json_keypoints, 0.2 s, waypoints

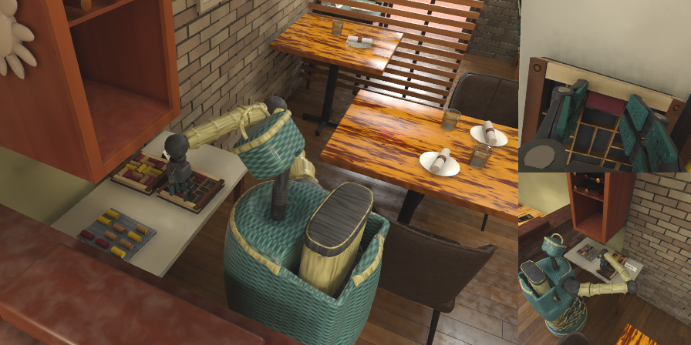R 565 -133 50, 0 0 -100, 100 10 0, 54. Base. Camera -338 755 1202, 40 -66 -64, -83 -55 5
{"arm": {"points": [565.1, -133.4, 170.2, 527.9, -137.0, 50.2, 602.0, -129.7, 50.2]}, "base": [0.0, 0.0, 0.000]}

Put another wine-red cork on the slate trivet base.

{"arm": {"points": [565.3, -133.7, 170.2, 527.4, -137.0, 50.3, 602.8, -129.9, 50.2]}}
